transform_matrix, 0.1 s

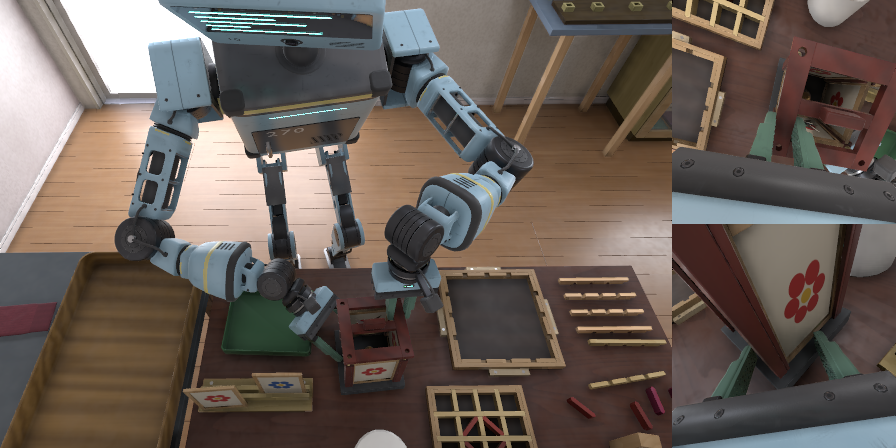R 585 0 36, 60 61 -53, 71 -70 0, 70. L 603 96 188, 19 -7 -98, -9 -99 5, 21. Base. Camera 901 -80 924, -58 11 -81, 20 98 -1
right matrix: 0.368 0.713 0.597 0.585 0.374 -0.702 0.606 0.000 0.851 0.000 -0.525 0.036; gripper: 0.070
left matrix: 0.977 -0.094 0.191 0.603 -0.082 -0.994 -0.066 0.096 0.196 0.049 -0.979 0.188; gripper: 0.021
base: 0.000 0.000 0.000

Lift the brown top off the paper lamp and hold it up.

right matrix: 0.381 0.709 0.593 0.585 0.383 -0.705 0.596 -0.002 0.841 0.000 -0.540 0.028
left matrix: 0.979 -0.093 0.183 0.603 -0.083 -0.994 -0.064 0.095 0.188 0.048 -0.981 0.199; gripper: 0.000
